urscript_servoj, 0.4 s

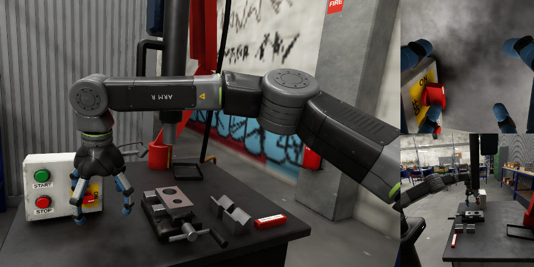R joints -5 65 72 67 109 -85 112, 533 366 875, 17 -7 -98, -70 70 -17, 112, tips 0 -63 146, 64 0 146, 0 64 146, -64 0 146. Camera -36 416 1157, 87 -45 -19, -44 -89 8
servoj([-0.0872, 1.1409, 1.2577, 1.1724, 1.9028, -1.4750, 1.9626])
rq_move(65)
set_thumb([0.000, -0.063, 0.146])
set_index([0.064, 0.000, 0.146])
set_middle([0.000, 0.064, 0.146])
set_ring([-0.064, 0.000, 0.146])

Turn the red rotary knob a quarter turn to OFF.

servoj([-0.0948, 1.1688, 1.2339, 1.1843, 1.8851, -1.4389, 1.9795])
set_thumb([0.000, -0.064, 0.146])
